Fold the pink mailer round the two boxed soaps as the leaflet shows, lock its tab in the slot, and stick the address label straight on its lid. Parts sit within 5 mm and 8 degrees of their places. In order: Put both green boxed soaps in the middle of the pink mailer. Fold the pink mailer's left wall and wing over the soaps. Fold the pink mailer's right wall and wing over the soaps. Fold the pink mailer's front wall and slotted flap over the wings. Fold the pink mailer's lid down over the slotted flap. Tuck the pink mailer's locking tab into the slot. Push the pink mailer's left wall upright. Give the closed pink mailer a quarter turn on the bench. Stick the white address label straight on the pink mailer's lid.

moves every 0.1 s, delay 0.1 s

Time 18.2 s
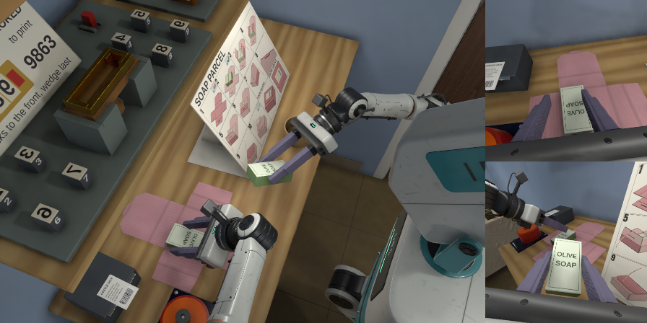C557 R508715378422540452463532587056e624721433 L457729343436573525535498594061e487665253

R454505479510518496500 L473515474498501487478
R454507484510520495500 L478516476498501488500
R457509489510522494500 L484517480497501490500
R461510493510522493500 L489518485497502493500
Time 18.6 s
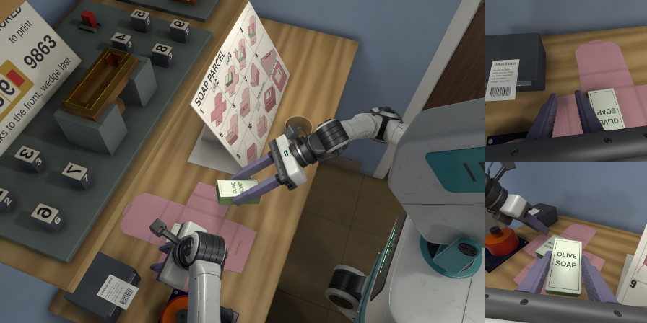C557 R488718368416550478487521597056e590726425 L446735332453585524535493593036e487670242

R465512497509522491500e440482464 L495516492499501496500e500504497
R468515499508521490500e449472469 L499512497
R474519501507519491500e462469477 L500508500
R480521502505516493500e473473482 L500507500
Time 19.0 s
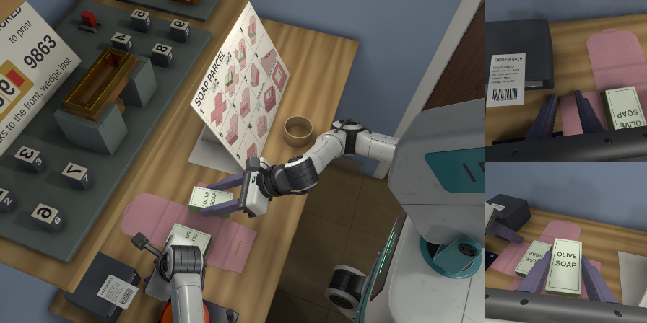C557 R472724365423562512520506598056e563719410 L443742328460589523536493593036e487672240

R489514502502509496500e486485490 L500505500
hold
R500500502500501500500
hold
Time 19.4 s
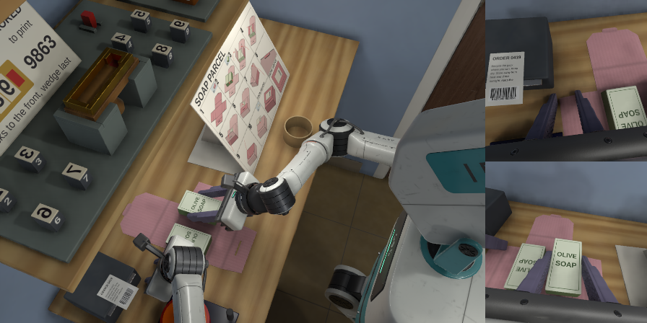C557 R467730366430567525534500594056e556711405 L443742328459589522536493593036e487672240

R499500500
R499502500
R499512499e503500504
R499521499e504498506
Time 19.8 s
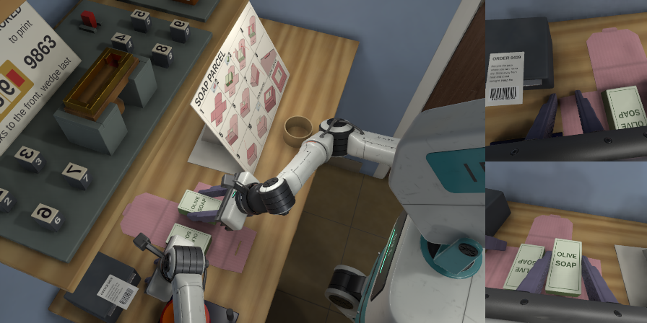C557 R467730366430567526535500594056e556712405 L443742327459589522536493593036e487672240

R498521498e502495506
R498517497e500493504
R499510498e500495503
R500506500500500500510
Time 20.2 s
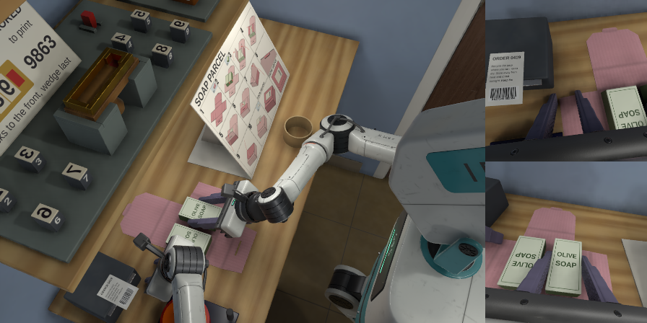C557 R466738365430566526535500594056e557710407 L443742327459589522536493593036e487672240

R500503500500500500505
hold
hold
hold
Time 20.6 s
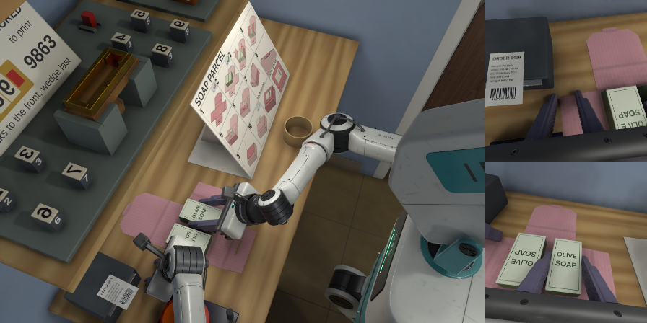C557 R466740365430566526535500594056e557710407 L443742328459589522536493593036e487672240

hold
hold
R499499501
R500497500499500500500
R501493499496500501500
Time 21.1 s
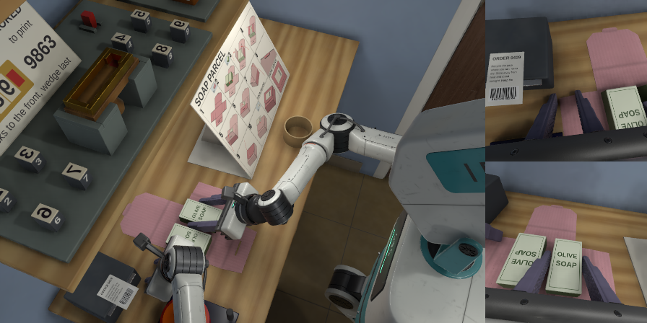C557 R466740365430566526535500594061e557710407 L443742328459589522536493593036e487672240

R502489499492500503503
R501491500488500504500
R500494499485500505500
R498497497489500504500
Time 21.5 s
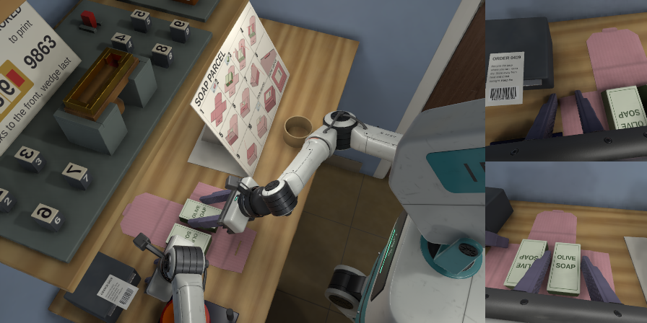C557 R467736365427566519534512593061e560711410 L443742328459589522536493593036e487672240

R497499494495500502500
R497500492498500501500
R497500492
R498499496503500499500
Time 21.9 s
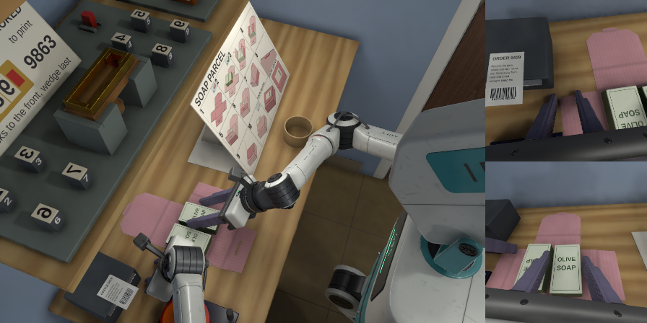C557 R466735362425565511534524591064e562713411 L443742327459589522536493593036e487672240

R499496501507500497500
R501490505508500497500
R504487509508500497491
R512492521506499497500
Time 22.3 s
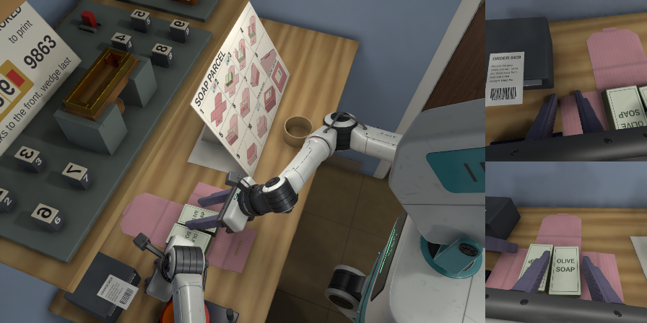C557 R466732362426566517534515593064e558710409 L443742327459589522536493593036e487672240

R520501533503499497474
R523509538
R521514534501499498493
R516518526
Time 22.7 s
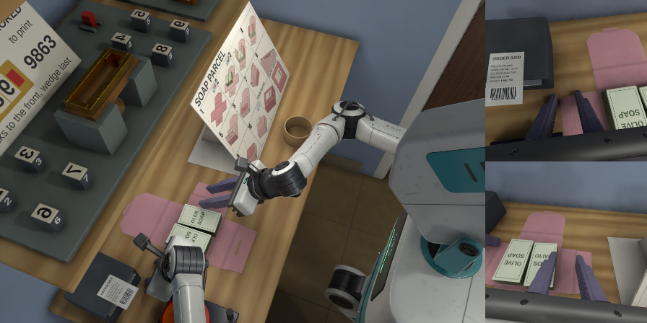C557 R474732374428567520534509594038e566709418 L443742328459589522536493593036e487672240

R511520518501499499500
R505518509
R501513503
R500510500
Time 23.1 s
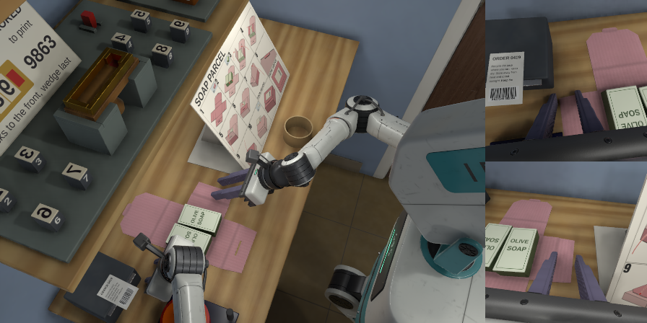C557 R479739383429568519532507594036e575712424 L443742328459589522536493593036e487672240

R499508500
R499505500
hold
hold
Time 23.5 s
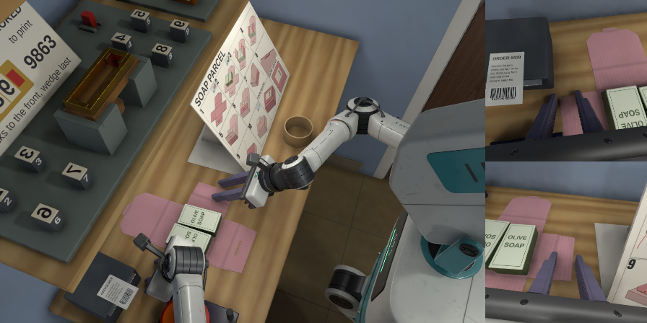C557 R479742383429567520533507594035e576713424 L443742328459589522536493593036e487672240

R498504497 L501504503
R497503494 L502503506
R496502492 L503502508
R496502493 L503502509
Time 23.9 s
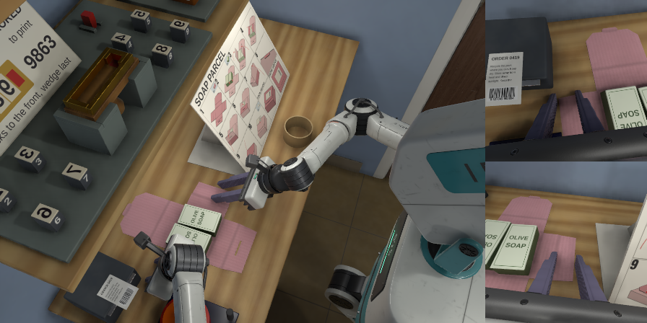C557 R479742382429568520533506594036e575713424 L443742328459589521536494593036e487672241

R497502493
R497501493 L503501507
R497500493 L503500507
R497499494 L503499507
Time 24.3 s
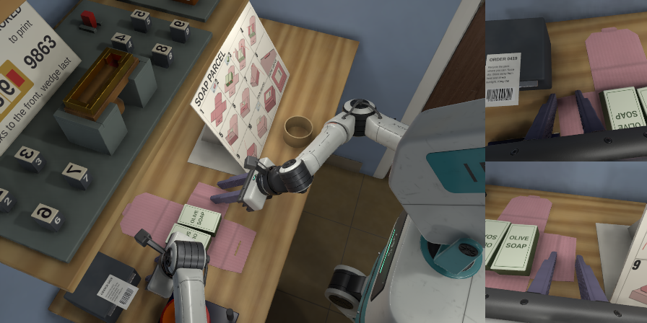C557 R479742382430568522534505594037e574713423 L443742329459589520535495594037e487672242

R497498494 L504498506
R498497494 L504497506
R498494494 L504495506
R498492493 L504493506
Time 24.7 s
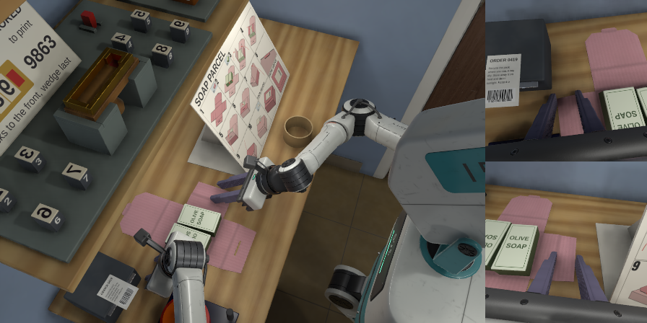C557 R479741382430568521534505594037e573713423 L443742329459589521535495593037e487672242

R497491493 L504491506
R497491493e497493500 L504490506
R497491492 L505491507
R497491492 L505492508
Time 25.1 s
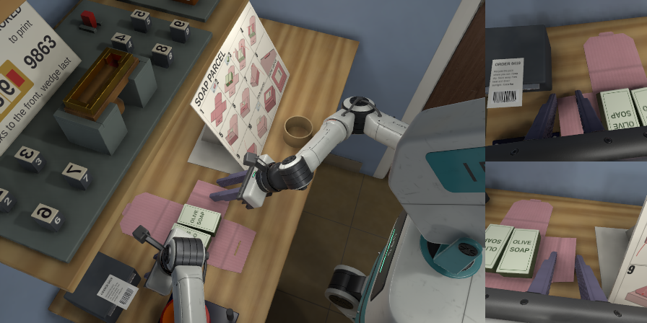C557 R479738381430568521534505594037e572711423 L443738329459589521535494593037e487670242

R497492491 L504492508
R498493495 L501492504
R498494495 L501493504500500500500
R499495497 L501495504
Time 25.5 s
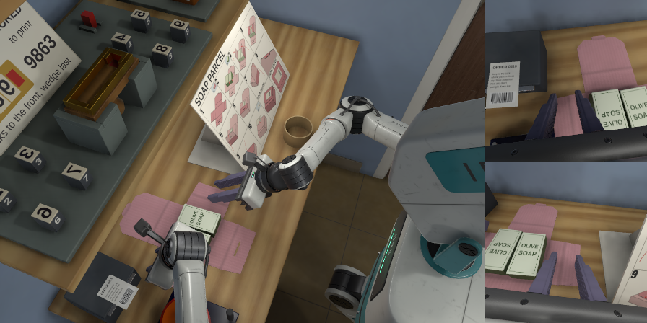C557 R477734378429568520533507594036e570709422 L444735332460589522536493593036e487669243

R501500503 L500501499
R503505508 L498506492
R504509511 L496510488
R504512511 L495512489
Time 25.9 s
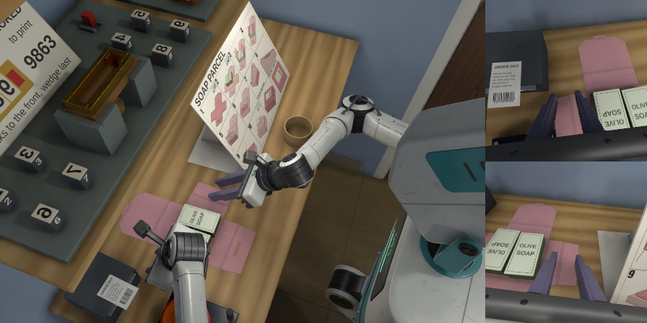C557 R478735380429568520533507594036e571709422 L444736330460589522536493593036e487669243

R503516507 L497515493
R501516503 L499516497
R499510498 L501511502
R498503495 L502503506
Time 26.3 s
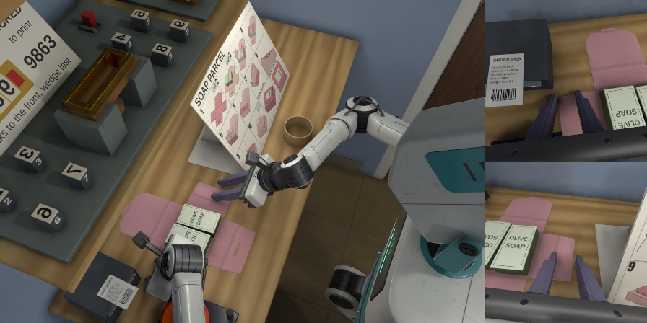C557 R479741382429568519533507594036e575712424 L443742328460589522536493593036e487672240

R498497495 L502496506
R498493495 L502493505
R497489493 L503489506
R497488492499499500497 L504488508501501500497
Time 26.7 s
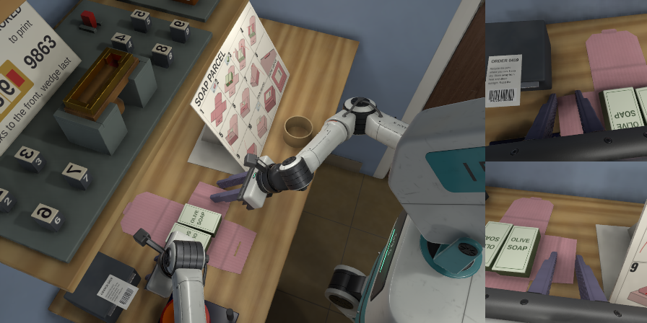C557 R478740381429568520533507594036e574712423 L443741329460589522536493593036e487672242

R498488495500500500500 L503488506499500500500
R498489494502500500491 L502489506498500500491
R498492494 L502491506
R499496496500500500496 L502495505500500500487
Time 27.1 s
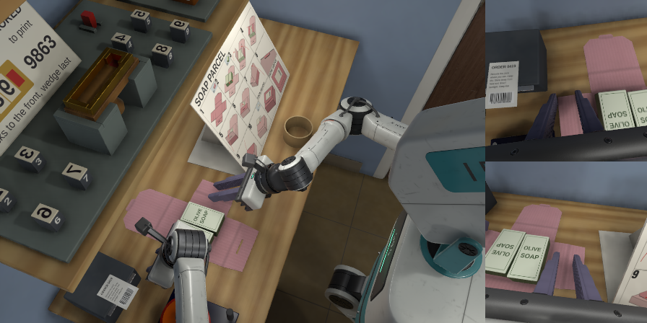C557 R477735378429568521533505594027e570710421 L444736332460589520536495593030e487670245

R499499496 L501499504
R498501496500500500500 L501501504
hold
L500501501
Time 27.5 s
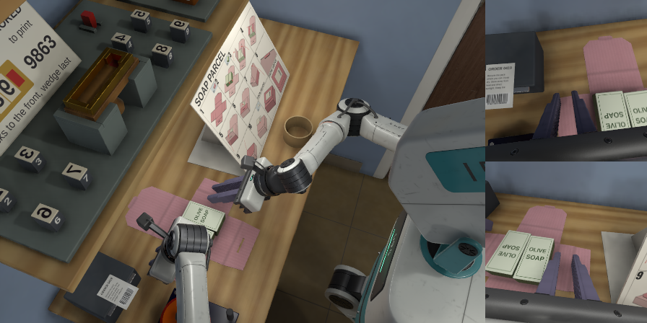C557 R477735376430568520533506594023e569709420 L445735334460589520536495593023e487669246

R500500500
hold
R500499500 L500501499
R499491498500499499500 L501506498e501498498
R498483496500497498500 L501513497
R496487493501493495500 L501514496
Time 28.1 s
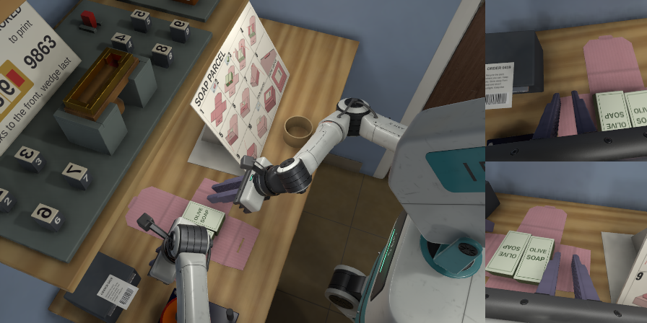C557 R477733376430568520532505595023e568709420 L445736334460589520536495593023e487669246

R494495489501488492500 L501513497
R493499486500486491500 L500511498
R493500486500486491497 L500509499
R492501486501486491500 L500505500
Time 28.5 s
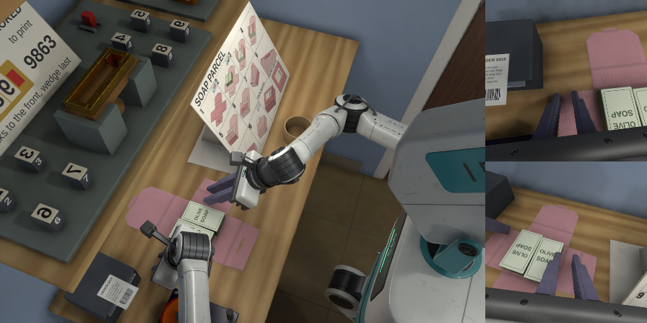C557 R474729372435575510518502598023e565704418 L446742333459589521536495593023e486671246

R492502486501485491500
R493502486500485491500
R493501487501486491500
R493502487501487491500
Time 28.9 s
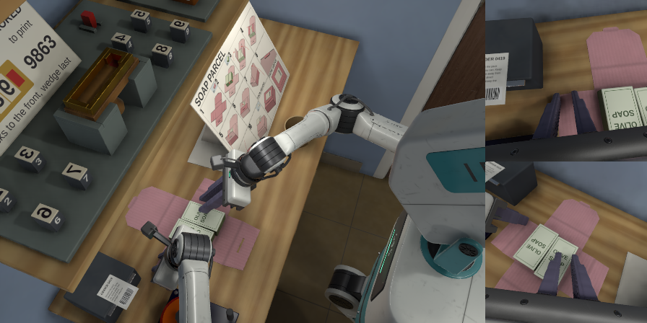C557 R471730366445584498496500600020e560700415 L446742333459589521536495593023e486671246

R495505489500488492500
R497509494500492496500
R498512498
R499512499
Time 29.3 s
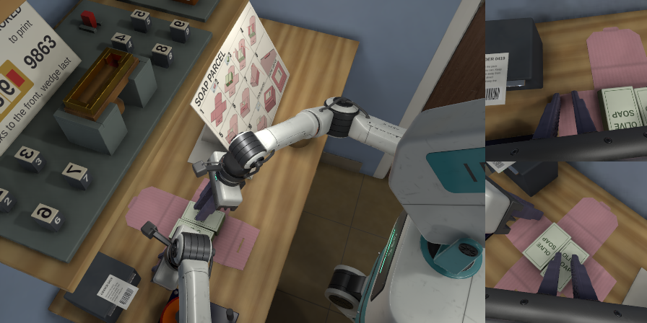C557 R469732361456589490479500598020e556697410 L446742333459589520536495593023e486671246

R499509500
R499505502
R499505503
R498505505
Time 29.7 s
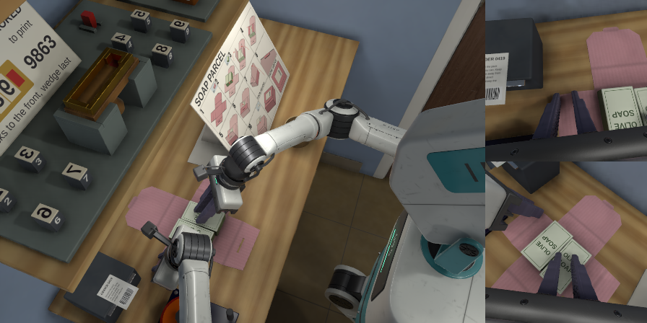C557 R469735361455589490478500598020e556699410 L446742333459589521536495593023e486671246

R497505507
R497505508
R499505505
hold
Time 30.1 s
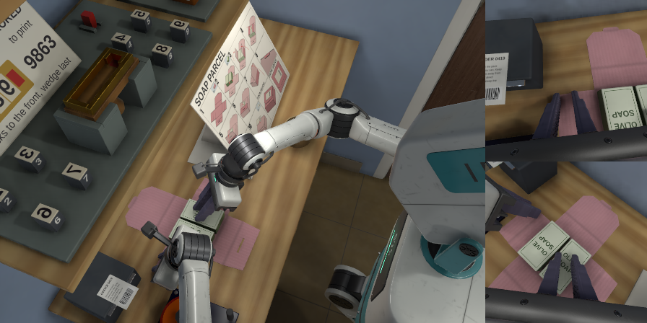C557 R468735362455589490478500598019e556699411 L446742333459589521536495593023e486671246

hold
R499502502
R500499502
R501492503500503499500
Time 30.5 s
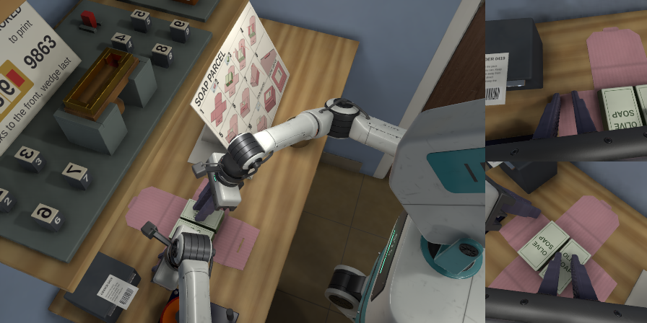C557 R468734362455589490478500598019e556699411 L446742333459589521536495593023e486671246

R503486506500506500504 L500504500
R506489510499511500500 L499498499
R509496515498516500508 L497493498500501499513
R511500518498517500500 L493494495501504500500
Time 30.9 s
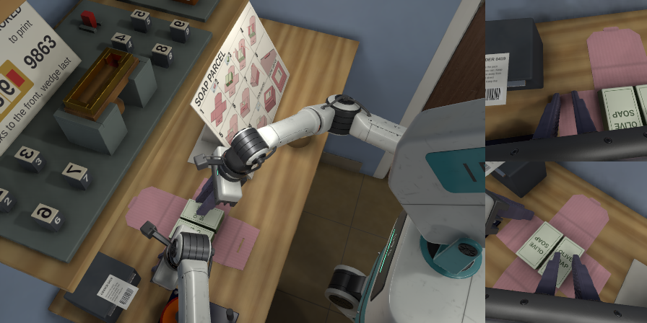C557 R470730366454589495491502600028e557697412 L445742332460589520536495593023e486671246

R512501517498517500504 L490500492502506500500
R512501517498518500500 L493506494
R512501517498518500504 L497508497501502500500
R512502518498517500500 L500506500
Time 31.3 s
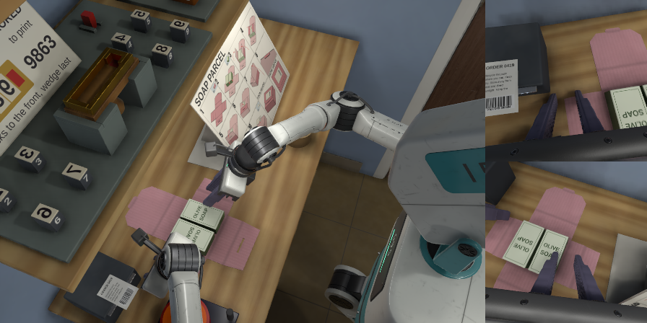C557 R475730374454589504518505598036e560698415 L442742330461589524542493591036e487672241

R511505517498516500500 L500503500500500500500
R509512518499511500500
R509518517500505499500
R507521515
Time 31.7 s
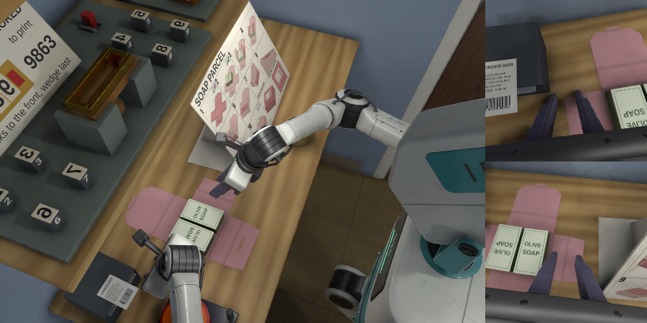C557 R480734381455589511537507593036e564700419 L442742330461589525542493590036e487673241

R505521511500500500500
R502518506
R500513502
R499507497
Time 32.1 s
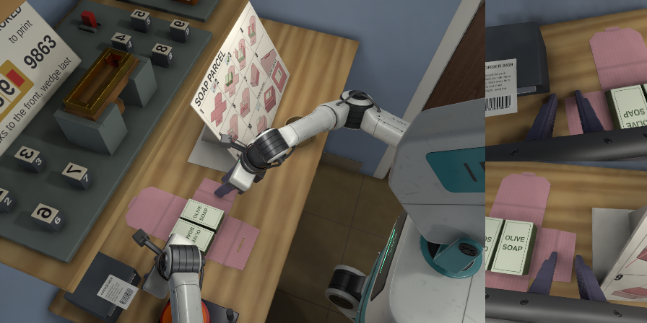C557 R482742385455589511537507593036e569704422 L442742330461589525542493590036e487673241

R499503495
R498503492499501499500
R497503489
R497503489499500500500
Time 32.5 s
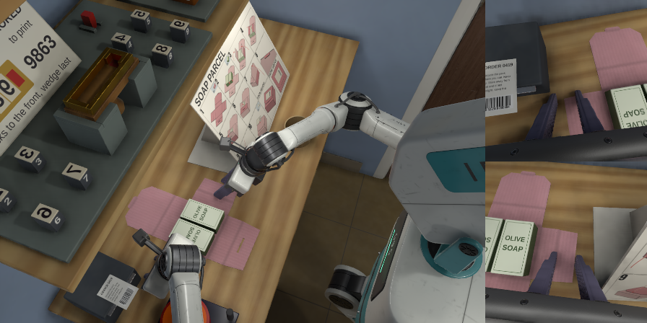C557 R482742384456589513539506592037e568705421 L442742330461589525542494590036e487673241

R498503491
R498503493 L501503503
R498503494 L503503506
R497503494 L503503508
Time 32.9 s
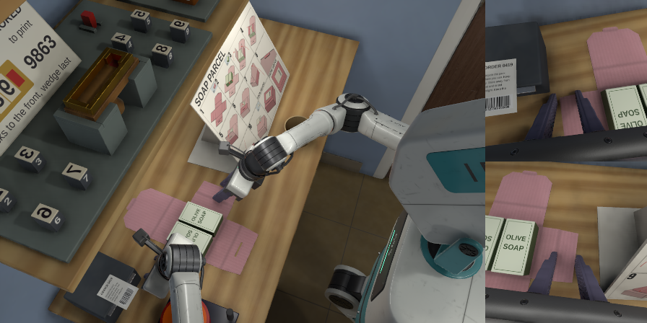C557 R481742382456589513539506592036e566705420 L442742330461589524542494591036e487673241

R497503494 L503503508
R497503494
hold
hold
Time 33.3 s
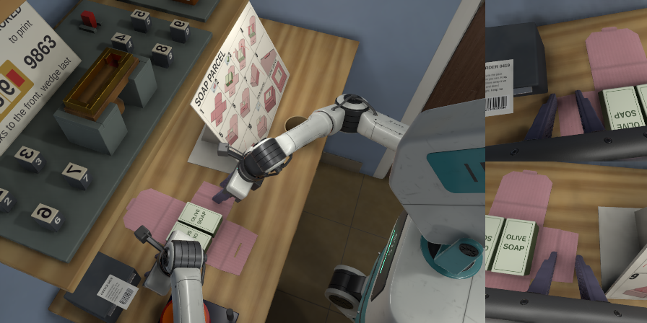C557 R481742382456589514539505592037e565704419 L443742331460589523541495591037e486673243

R497502493498500501500 L502502506
R497501493 L502501507
R497500493 L502500507502502499500
L503499506
R497498493 L503498506
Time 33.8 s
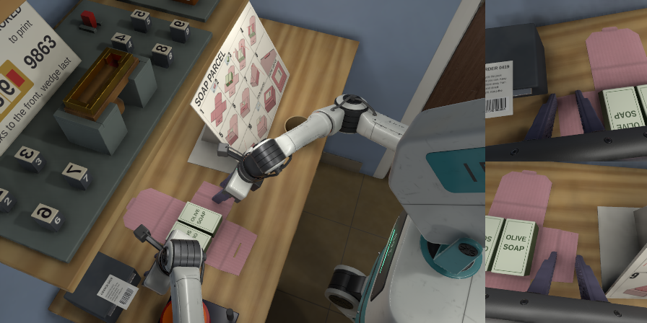C557 R481742382456589515541505591037e565704419 L442742331460589523542495591037e486673243

R497497494 L503497505
R497495494 L504495505
R497493494498499501500 L504493505
R497491493 L504491506
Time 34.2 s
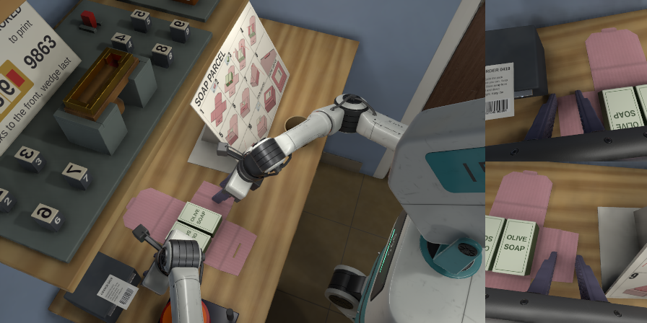C557 R481742381457589514541505591037e565704419 L442741331460589524542495590037e487673243

R497490493 L504490506
R497490493 L504491507
R496491492 L505493507
R496492491 L505493508
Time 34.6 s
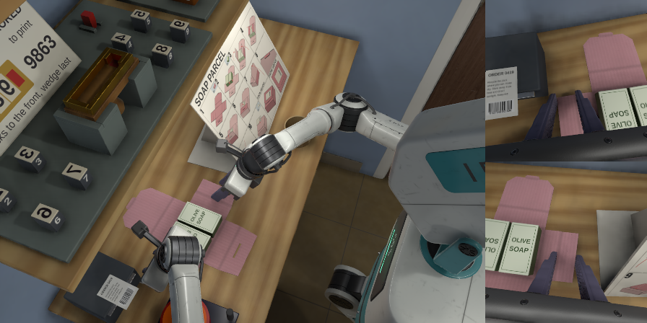C557 R481738381457589514541505591037e564702418 L442738332460589524542495590037e487671243

R496493492 L504493508
R498493496 L502493505
R498494496 L502494504
L501497502
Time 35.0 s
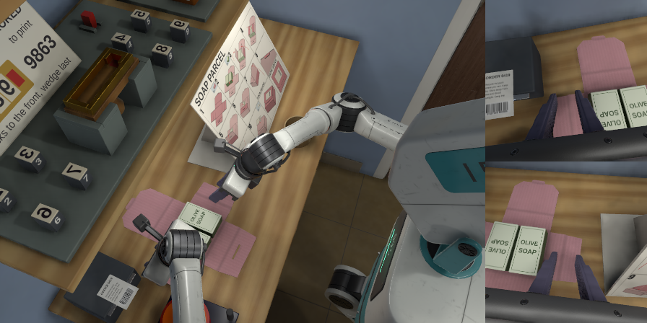C557 R479735378456589513540507592036e562700417 L444735335461589525543493590036e487670245

R499499499
L500500500
hold
R501501501 L499500499
R504505508500501500500 L494502492500501500500
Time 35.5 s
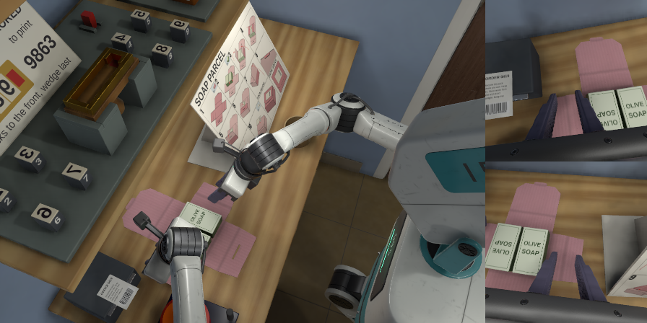C557 R479734377456589512540507592036e561700416 L444734335461589525543493590036e487670245

R507511514500502500500 L489506484e502502487
R506516511 L491513486500501500500
R503518505 L495517492500501500500
R501516501 L498516497
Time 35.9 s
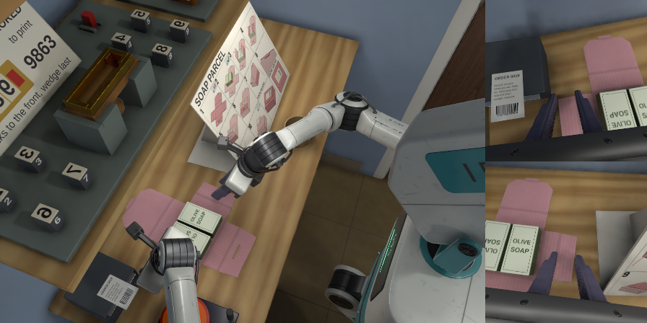C557 R481738381456589513541507591036e565702419 L441737330462589526544493590036e487671241

R500511500 L499513498
R498505498 L500509500
R497502495 L501505503
R496502493 L502502505
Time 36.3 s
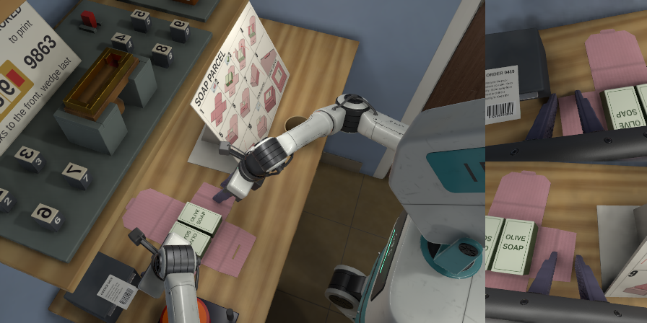C557 R481742382456589514541507591036e566705419 L441741330462589526545493589036e487673241

R496502493499500500500 L502500506
R497500494 L502500505
R497499494 L503500505
R497497494
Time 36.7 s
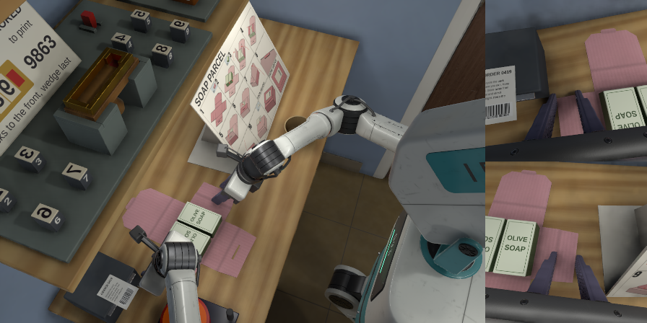C557 R481742381457589515543505590037e564704418 L441742331461589525544494590037e487673242

R497495494 L504499505
R497494494 L504498505
R497494493 L504497506
R497493493 L504495506
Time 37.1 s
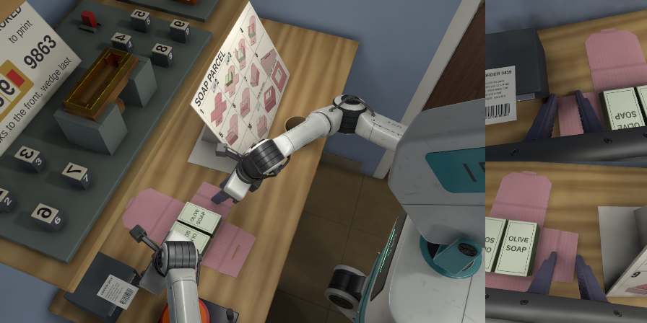C557 R481741380457589515543505590037e563703417 L441742331461589524544495590037e487673243

R496493492 L505494507
L505496507
R497498493
hold
